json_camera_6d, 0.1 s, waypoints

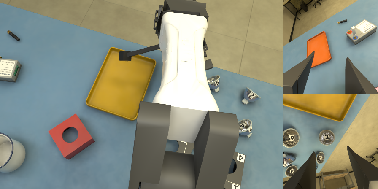R 80 -85 635, 31 11 94, -26 -95 19, 75. L -542 -51 579, 21 -56 80, 61 71 35, 75. Camera 644, 3 -38 -92
{"right": {"position": [0.080, -0.085, 0.635], "rotation": [-0.916, 0.301, 0.265, -0.256, -0.947, 0.192], "gripper": 0.075}, "left": {"position": [-0.542, -0.051, 0.579], "rotation": [0.767, -0.414, -0.490, 0.607, 0.715, 0.347], "gripper": 0.075}}

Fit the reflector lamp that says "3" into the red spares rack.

{"right": {"position": [0.088, -0.084, 0.658], "rotation": [-0.921, 0.160, 0.356, -0.081, -0.970, 0.227], "gripper": 0.075}, "left": {"position": [-0.542, -0.051, 0.579], "rotation": [0.767, -0.414, -0.490, 0.607, 0.715, 0.347], "gripper": 0.075}}
